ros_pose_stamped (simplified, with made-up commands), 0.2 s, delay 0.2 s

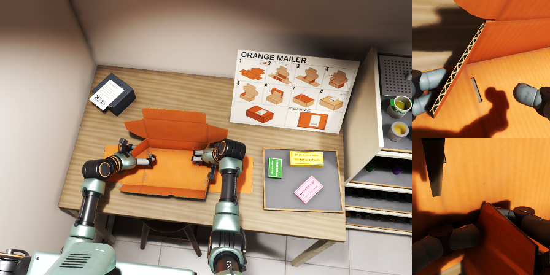R 583 -109 10, 15 43 -89, 0 90 44, 2, tips 0 -10 126, 12 13 135, -12 6 132. L 579 105 42, 59 -44 -67, -34 -90 28, 60, tips 0 37 135, 12 -35 136, -12 -45 135. Base. Camera 41 -193 1398, 42 5 -91, 12 -99 0
right_pose: {position: {x: 0.5834, y: -0.1088, z: 0.0104}, orientation: {x: 0.017, y: 0.972, z: 0.224, w: 0.072}}
right_gripper: {position: 0.0023}
right_thumb: {thumb_x: 0.0000, thumb_y: -0.0097, thumb_z: 0.1256}
right_index: {index_x: 0.0115, index_y: 0.0131, index_z: 0.1353}
right_middle: {middle_x: -0.0115, middle_y: 0.0063, middle_z: 0.1316}
left_pose: {position: {x: 0.5786, y: 0.1048, z: 0.0424}, orientation: {x: 0.908, y: -0.112, z: 0.351, w: 0.199}}
left_gripper: {position: 0.0603}
left_thumb: {thumb_x: 0.0000, thumb_y: 0.0373, thumb_z: 0.1347}
left_index: {index_x: 0.0115, index_y: -0.0355, index_z: 0.1359}
left_middle: {middle_x: -0.0115, middle_y: -0.0448, middle_z: 0.1349}
base: {forward: 0.0000, left: 0.0000, turn_left: 0.000}

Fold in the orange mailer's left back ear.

right_pose: {position: {x: 0.5783, y: -0.1063, z: -0.0015}, orientation: {x: 0.013, y: 0.970, z: 0.232, w: 0.064}}
right_gripper: {position: 0.0000}
right_thumb: {thumb_x: 0.0000, thumb_y: -0.0081, thumb_z: 0.1273}
right_index: {index_x: 0.0115, index_y: 0.0016, index_z: 0.1286}
right_middle: {middle_x: -0.0115, middle_y: 0.0012, middle_z: 0.1287}
left_pose: {position: {x: 0.5741, y: 0.0981, z: 0.0423}, orientation: {x: 0.910, y: -0.107, z: 0.343, w: 0.209}}
left_gripper: {position: 0.0552}
left_thumb: {thumb_x: 0.0000, thumb_y: 0.0373, thumb_z: 0.1349}
left_index: {index_x: 0.0115, index_y: -0.0361, index_z: 0.1361}
left_middle: {middle_x: -0.0115, middle_y: -0.0344, middle_z: 0.1363}
base: {forward: -0.0001, left: 0.0001, turn_left: 0.001}
